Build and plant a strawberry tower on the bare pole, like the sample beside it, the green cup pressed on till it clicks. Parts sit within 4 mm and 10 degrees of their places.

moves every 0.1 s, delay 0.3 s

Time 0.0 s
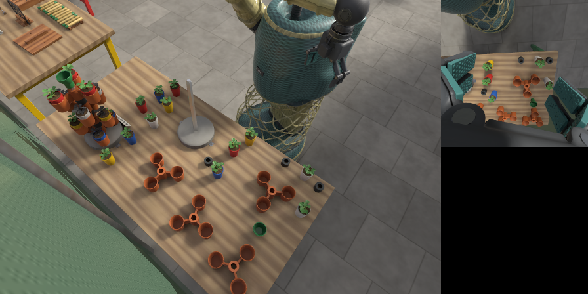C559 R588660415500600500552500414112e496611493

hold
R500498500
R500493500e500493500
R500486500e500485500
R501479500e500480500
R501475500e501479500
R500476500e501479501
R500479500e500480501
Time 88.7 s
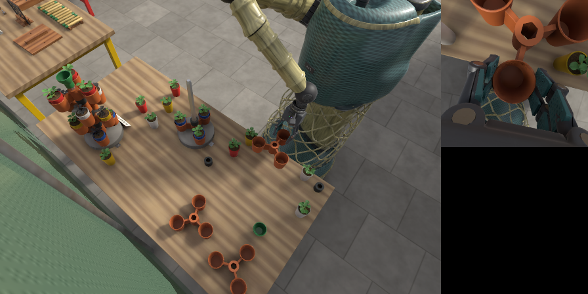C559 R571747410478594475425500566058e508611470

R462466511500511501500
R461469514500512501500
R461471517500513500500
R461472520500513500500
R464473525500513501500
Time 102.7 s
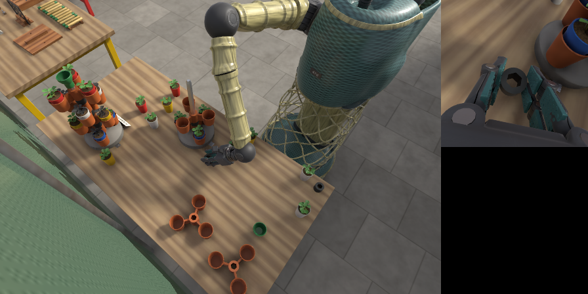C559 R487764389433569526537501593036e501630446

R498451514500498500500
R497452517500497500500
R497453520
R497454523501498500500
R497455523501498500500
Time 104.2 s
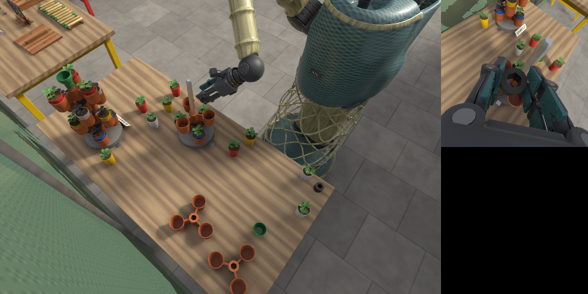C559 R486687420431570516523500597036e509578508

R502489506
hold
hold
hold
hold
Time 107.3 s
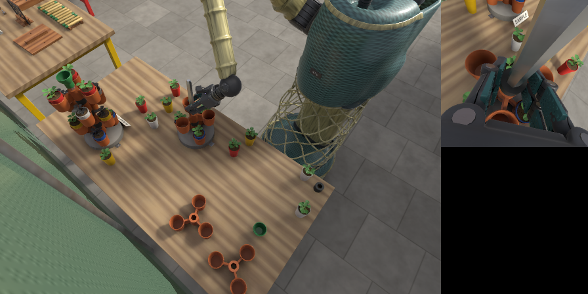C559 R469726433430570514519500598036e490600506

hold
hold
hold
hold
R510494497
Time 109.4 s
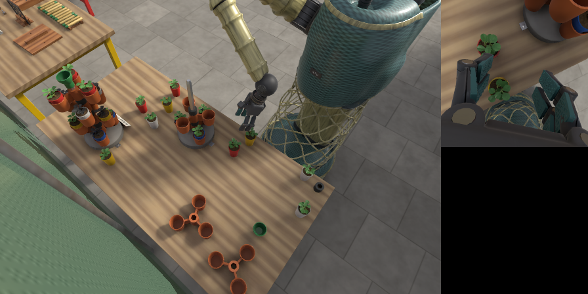C559 R528740422471595495482500598074e487607496

R504503500500499498500
hold
hold
hold
hold
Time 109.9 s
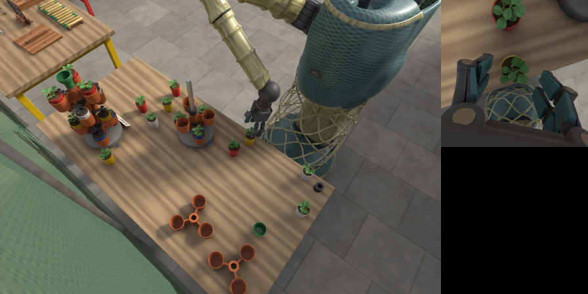C559 R539748420483598496473500596074e484615491

R500501499
hold
hold
hold
R499510499
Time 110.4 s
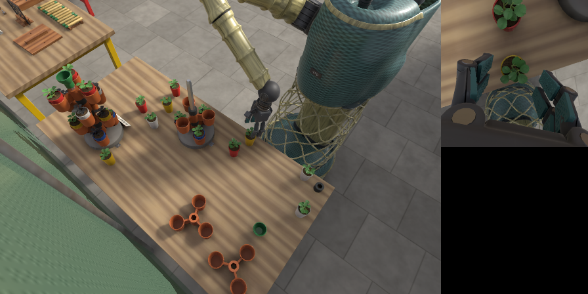C559 R538748420484599495473500596074e484616491

R499522499
R499528499500499500500
R500526499
R501522500
R500516500
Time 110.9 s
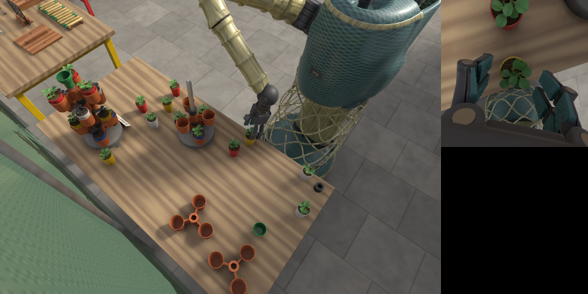C559 R538753420484599495473500596074e483619488

R500509500
hold
hold
R500499500500500500477
R500500500
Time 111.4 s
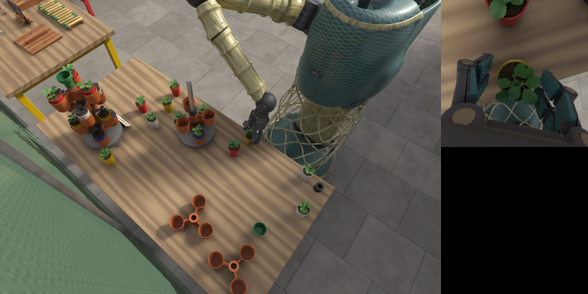C559 R538764419484599495472500596074e481627483

hold
hold
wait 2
R500498500
R500491500
R501483500
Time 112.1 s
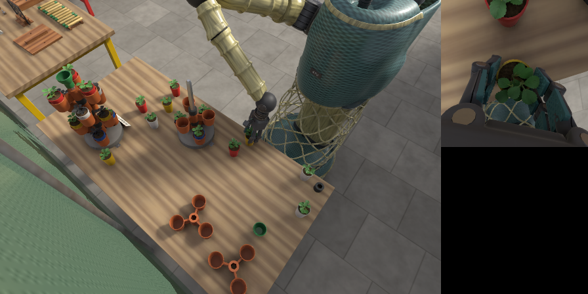C559 R538764419484599495472500596052e481627483

R501476500
R501473500
R500474500
R500479500
R500488499
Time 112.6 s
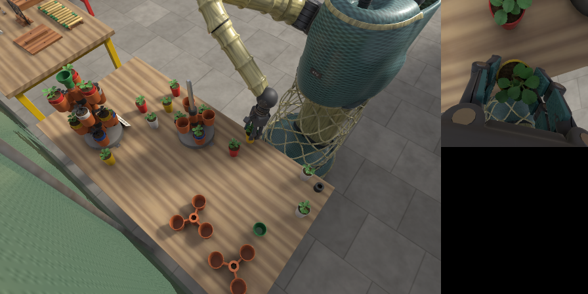C559 R538755419484599495472500596052e482622486

R500496500
hold
hold
R494492503500500501500
R486483506
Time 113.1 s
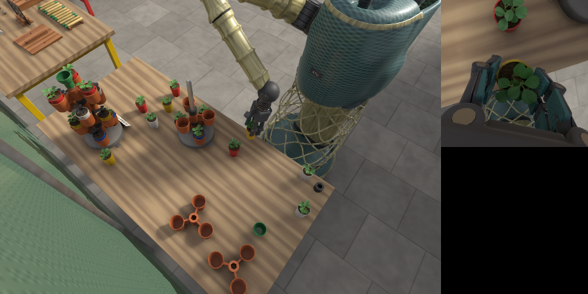C559 R538748419484599495472500596052e484615491

R478475513
R472472518
R468473522500499501500
R466475525e498495560
R465478527
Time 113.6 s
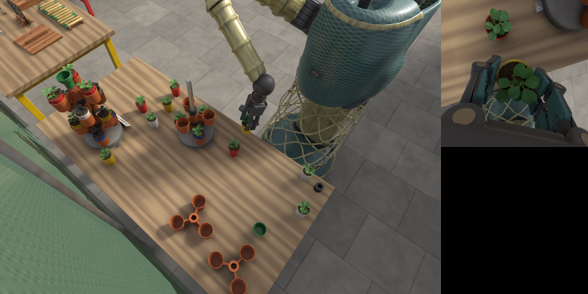C559 R530740424483598495472500596052e484611501

R464480527
R463480527
R463480527
R463481528500499500500
R463482528
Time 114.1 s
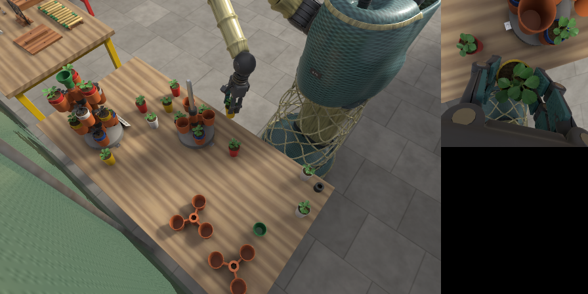C559 R511727438482598494471500596052e483609534

R462482527501499501500
R461483524501498501500e507516542
R458487516501498500500e503517531
R453491508501498500500
R454497496501498500500
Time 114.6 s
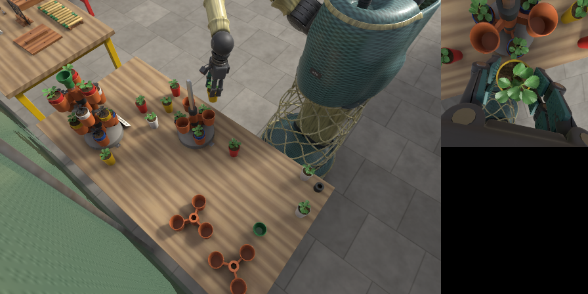C559 R490717453483598494469501595052e487614565

R459500487501498501500
R468502484501498501500
R479503486
R490501492500499501500
hold
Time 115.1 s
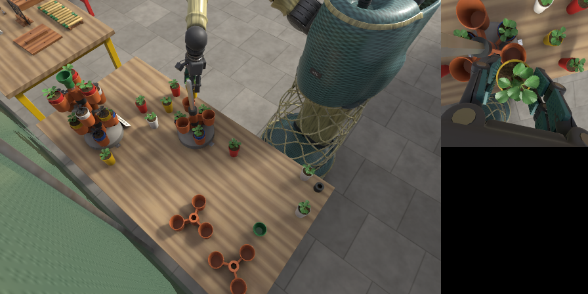C559 R466714453484599494465500594052e486620571

R501499500
hold
R501501499
R502507499
R502514499
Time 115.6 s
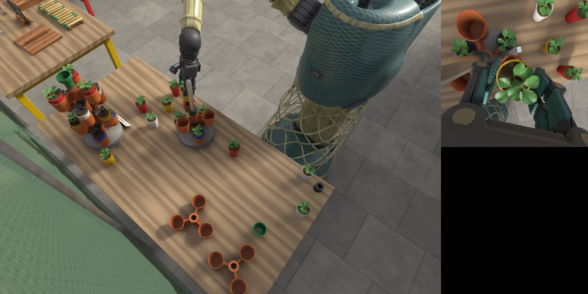C559 R462715450484598494464500593052e485619567

R502520499499500500500
R501524500
R501525500
R500522499
R500518499
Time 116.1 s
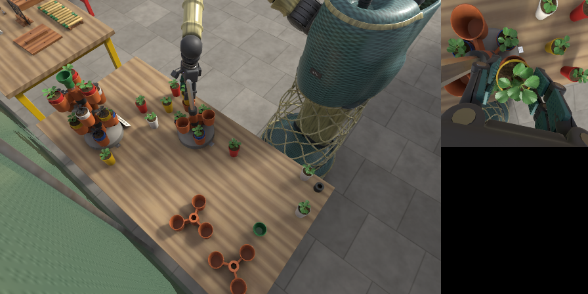C559 R463722450484598493464500593052e484621565

R500514500
hold
R501502500500500500510
hold
hold
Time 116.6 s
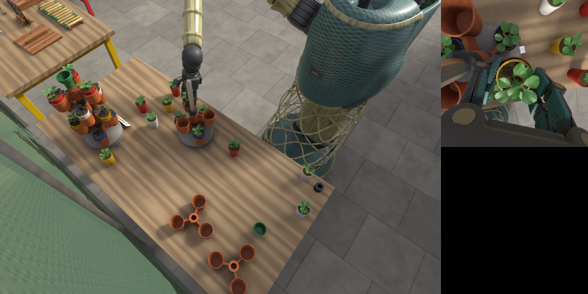C559 R463733450484598493464501593053e481624562

hold
hold
hold
R500487500
R500474500501500500500e505495507
R497467502
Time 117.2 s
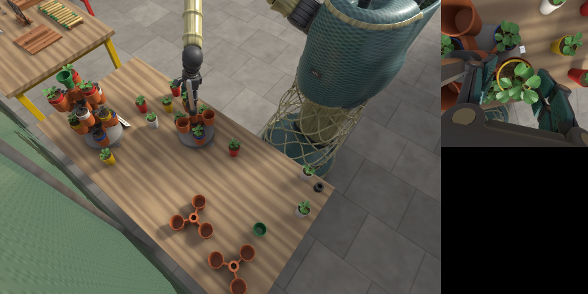C559 R463733450484598493464501593063e481624562

R491465505501501498500
R479466513502502496500
R468473520502502494511
R462489524503502493500
R460505524503502492500
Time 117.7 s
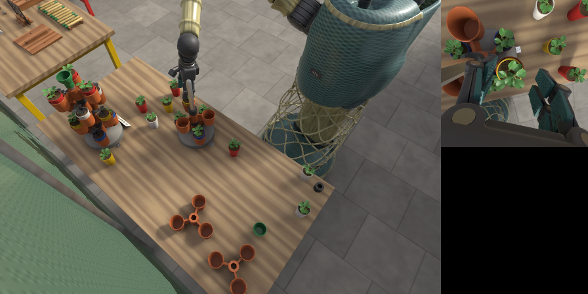C559 R460718451486599495465500593063e484622567

R464519519503502491500
R470528515504502491500
R476538512504502492500
R482546511503502493500
R485549511502502494500
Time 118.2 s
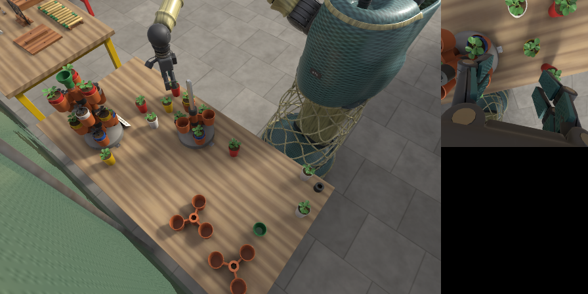C559 R439718463501600500468501595074e483627571

R487546510502502495500
R491537507501501496500
R495526504501501497500
R498513502
hold
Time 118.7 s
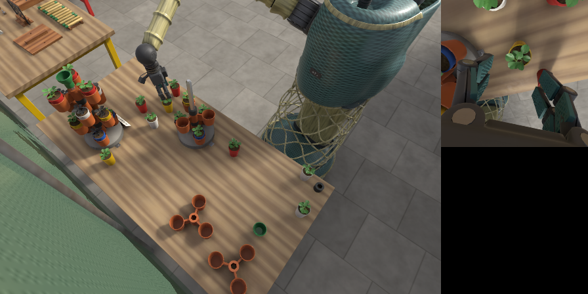C559 R430743469515599505472500596074e477637563

hold
hold
R500499500
hold
hold
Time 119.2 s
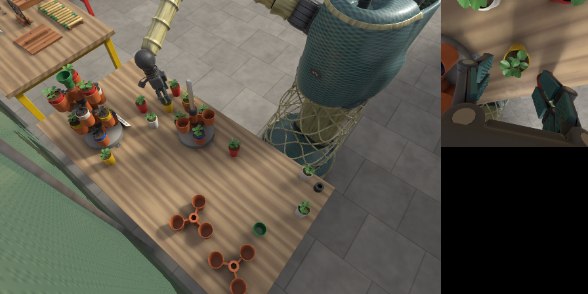C559 R429748470517598505472500596074e475640561

R501498500
hold
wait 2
R500508500
R501516500
R501520500
